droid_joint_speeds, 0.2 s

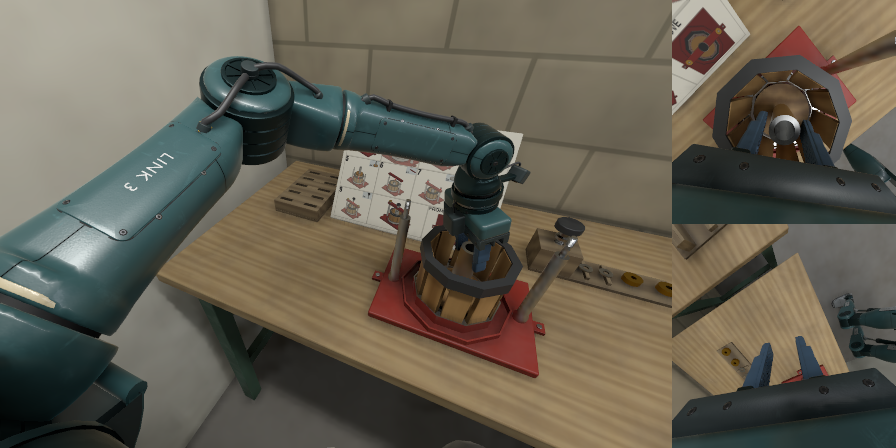R joints 125 67 -110 74 -80 106 -65, 456 -493 284, 0 0 -100, -95 31 0, 33. L joints 106 4 -113 70 112 -62 3, 545 -48 139, 13 -20 -97, -83 -56 0, 46. Torso joints 358. Base. Head 23 38. Camera 109 34 499, 73 31 -62, 39 -92 0

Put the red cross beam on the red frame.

[0.00, 0.00, 0.00, 0.00, 0.00, 0.00, 0.00, 0.70, 0.15, 0.06, 0.16, 0.01, 0.07, -0.18, -0.02, 0.58, 0.000, 0.000, 0.000, 0.00, 0.00, 0.00]
